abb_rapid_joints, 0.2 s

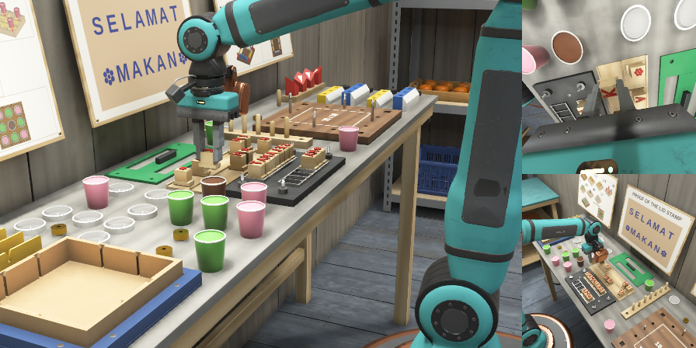R joints -3 -10 118 0 71 96, 544 20 76, 1 0 -100, 100 -6 1, 27. Camera -34 1165 455, 36 -88 -31, -93 -38 -1
MoveAbsJ [-2.5,-9.6,118.2,-0.3,70.9,96.1], vmax, fine, tool0;
g_MoveTo 27.1;

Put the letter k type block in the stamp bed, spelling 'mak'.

MoveAbsJ [1.6,-14.2,120.6,-0.2,73.1,92.1], vmax, fine, tool0;
g_MoveTo 18.1;
